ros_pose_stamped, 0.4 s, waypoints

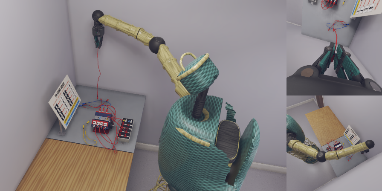R 910 -616 539, 2 0 -100, 98 20 2, 9. Base. Camera 56 934 1534, 21 -73 -65, -94 -34 8
pose: {position: {x: 0.9099, y: -0.6164, z: 0.5390}, orientation: {x: 0.631, y: 0.775, z: 0.006, w: 0.005}}
gripper: {position: 0.0094}
base: {forward: 0.0000, left: 0.0000, turn_left: 0.000}

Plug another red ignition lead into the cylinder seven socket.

pose: {position: {x: 0.8788, y: -0.4779, z: 0.5762}, orientation: {x: 0.631, y: 0.773, z: 0.046, w: -0.051}}
gripper: {position: 0.0002}
